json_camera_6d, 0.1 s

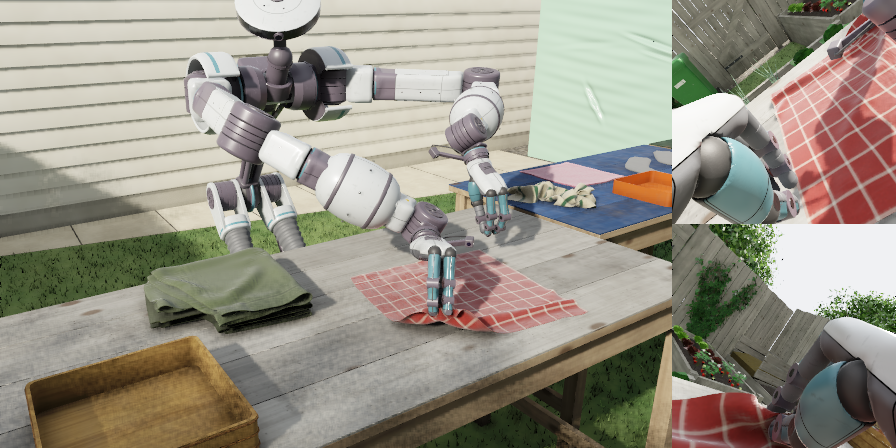R 200 155 1134, -5 91 -42, -6 -42 -90, 0, tips 21 45 154, 31 62 155, 5 57 153. L 376 8 1486, 7 97 24, -38 -20 90, 4, tips 22 -45 154, 30 -71 155, 6 -70 154. Base. Camera 1383, -2 -94 -33
{"right": {"position": [0.200, 0.155, 1.134], "rotation": [0.997, 0.016, -0.076, -0.062, -0.424, -0.904], "gripper": 0.000, "thumb": [0.021, 0.045, 0.154], "index": [0.031, 0.062, 0.155], "middle": [0.005, 0.057, 0.153]}, "left": {"position": [0.376, 0.008, 1.486], "rotation": [-0.921, 0.156, -0.358, -0.384, -0.200, 0.901], "gripper": 0.004, "thumb": [0.022, -0.045, 0.154], "index": [0.030, -0.071, 0.155], "middle": [0.006, -0.070, 0.154]}, "base": [0.000, 0.000, 0.000]}

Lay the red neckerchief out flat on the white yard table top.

{"right": {"position": [0.201, 0.154, 1.133], "rotation": [0.997, 0.016, -0.076, -0.062, -0.423, -0.904], "gripper": 0.000, "thumb": [0.024, 0.075, 0.141], "index": [0.028, 0.043, 0.146], "middle": [0.006, 0.052, 0.150]}, "left": {"position": [0.376, 0.008, 1.487], "rotation": [-0.921, 0.156, -0.358, -0.384, -0.200, 0.901], "gripper": 0.005, "thumb": [0.022, -0.045, 0.154], "index": [0.030, -0.071, 0.154], "middle": [0.006, -0.070, 0.154]}, "base": [0.000, 0.000, 0.000]}
